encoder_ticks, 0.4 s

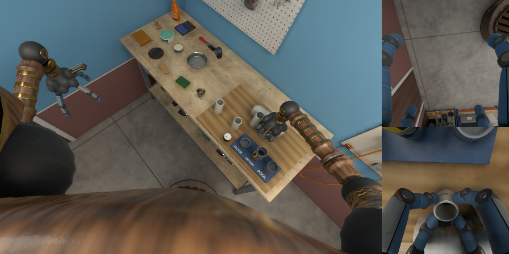R joints 70 41 -106 80 42 -72 18, 577 -351 65, 0 0 -100, 99 15 0, 45, tips 0 -30 179, 32 0 179, 0 34 179, -32 0 179. L joints -80 -44 99 98 45 -102 79, 467 666 307, 0 0 -100, 0 -100 0, 195, tips 0 110 179, 110 0 179, 0 -110 179, -110 0 179. Torso joints 772. Base. Camera 92 14 1092, 38 8 -92, 20 -98 0
2840,2518,840,2961,2520,1230,2251,45,0,-30,179,32,0,179,0,34,179,-32,0,179,1136,1542,3174,3163,2561,889,2952,195,0,110,179,110,0,179,0,-110,179,-110,0,179,772,0,0,2048

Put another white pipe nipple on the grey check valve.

2852,2536,832,3001,2530,1208,2267,28,0,-19,173,12,0,170,0,14,170,-14,0,171,1137,1542,3173,3163,2561,889,2951,195,0,110,179,110,0,179,0,-110,179,-110,0,179,773,0,0,2048
